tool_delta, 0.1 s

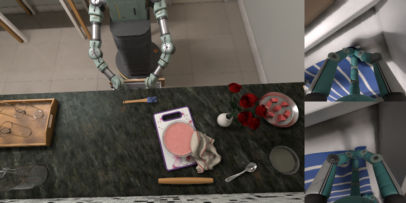R -304 1407 613, 0 100 7, 69 -5 72, 7, tips 0 -7 147, 7 5 147, -16 10 147. L -59 1407 620, -1 100 7, 100 0 2, 3, tips 0 5 147, 8 -5 147, -11 -9 147. Base. Camera 1899, -4 93 36, 100 4 0

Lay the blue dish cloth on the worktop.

R501500504500501500493t500505500i495496499m501499500 L502501503500501500497t500495500i495504499m504505500 B500500500
